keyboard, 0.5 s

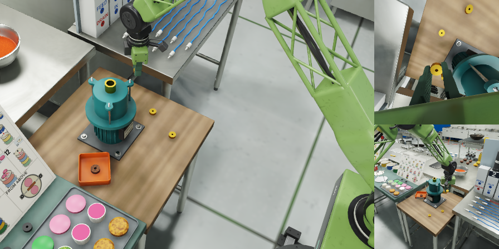R -44 1006 1000, 0 100 0, 21 0 -98, 23. Base. Camera 1190, 10 78 62, 99 -12 0

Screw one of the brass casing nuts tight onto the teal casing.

> a35 r60 s27 q19 x22
